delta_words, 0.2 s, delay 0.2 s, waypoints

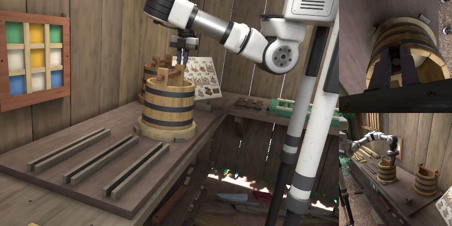R 66 144 1198, -1 100 0, 93 1 -38, 15. Base. Camera 430, 3 29 96, 100 -10 0

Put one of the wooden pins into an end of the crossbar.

R down 2 ccw 1 close 14 B501500500
